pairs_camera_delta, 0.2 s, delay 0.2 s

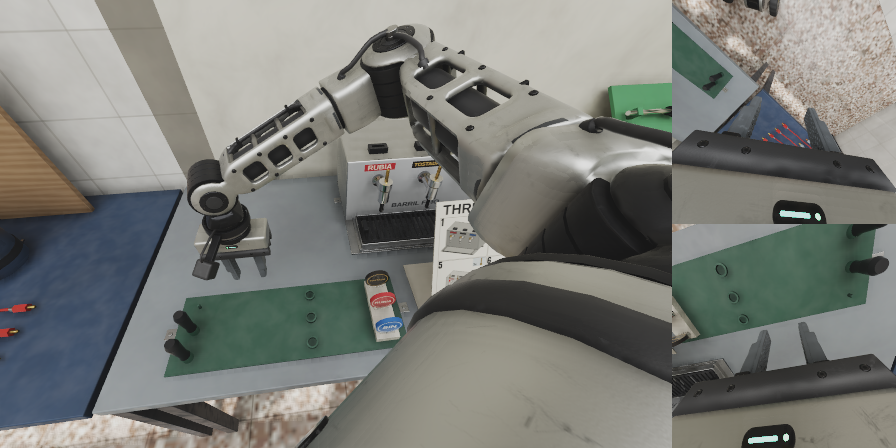R -169 92 518, 1 68 73, -99 9 -8, 40. L -432 188 72, 0 68 74, -75 48 -45, 61. Base. Head -42 47. Camera 1340, 0 -68 -73

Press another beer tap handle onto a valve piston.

R: position x=-90 y=+38 z=-8 rotation rx=+0.1 ry=-0.4 rz=+0.2 | L: position x=+0 y=+0 z=+0 rotation rx=+0.0 ry=+0.0 rz=+0.0 | base forward=+0 left=+0 turn_left=+0.0 | head pan=+0.2 tilt=+0.0
